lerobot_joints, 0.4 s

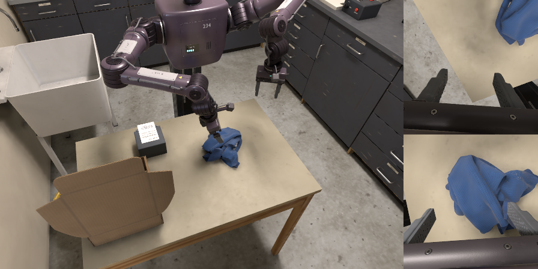R joints 93 33 -95 95 -71 22 76, 460 -32 936, -19 38 -90, 96 -12 -25, 110. L joints 139 43 -127 118 -73 29 128, 427 199 1032, 0 0 -100, -50 -87 0, 69. Torso joints 704. Base. Camera 1176 -356 1759, -63 23 -74, 33 94 0
{"right_j1.pos": 92.9, "right_j2.pos": 32.8, "right_j3.pos": -94.9, "right_j4.pos": 95.2, "right_j5.pos": -70.6, "right_j6.pos": 22.1, "right_j7.pos": 75.6, "right_grip.pos": 100, "left_j1.pos": 138.7, "left_j2.pos": 42.8, "left_j3.pos": -127.1, "left_j4.pos": 118.0, "left_j5.pos": -73.0, "left_j6.pos": 29.1, "left_j7.pos": 128.5, "left_grip.pos": 63, "t1.pos": 703.7, "forward.pos": 0.0, "left.pos": 0.0, "turn_left.pos": 0.0}

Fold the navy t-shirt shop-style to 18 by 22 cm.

{"right_j1.pos": 105.5, "right_j2.pos": 23.9, "right_j3.pos": -108.3, "right_j4.pos": 92.0, "right_j5.pos": -70.2, "right_j6.pos": 22.8, "right_j7.pos": 72.8, "right_grip.pos": 100, "left_j1.pos": 139.0, "left_j2.pos": 42.8, "left_j3.pos": -127.0, "left_j4.pos": 118.0, "left_j5.pos": -73.2, "left_j6.pos": 29.4, "left_j7.pos": 128.4, "left_grip.pos": 63, "t1.pos": 701.9, "forward.pos": -0.1, "left.pos": -0.2, "turn_left.pos": 0.0}
